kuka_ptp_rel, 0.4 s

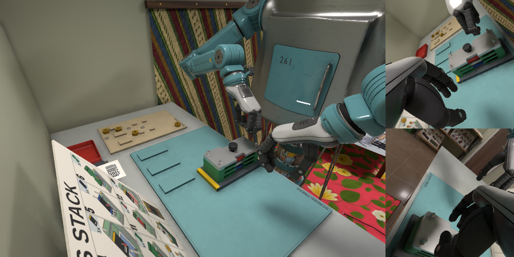R joints 51 31 -65 128 54 -73 6, 330 -6 125, 0 1 -100, 24 97 1, 11, tips 17 28 106, 18 66 108, 6 43 74. L joints 35 43 -27 120 73 -83 -23, 414 172 151, 0 0 -100, -34 94 0, 33, tips 15 -23 125, 24 -71 126, 7 -71 125. Torso joints 321. Base. Camera 752 322 443, -49 -70 -52, -82 57 0

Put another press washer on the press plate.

R: PTP_REL {A1 0.20, A2 15.52, A3 6.81, A4 -5.25, A5 19.14, A6 6.68, A7 -21.61}
R: GRIP(11.3)
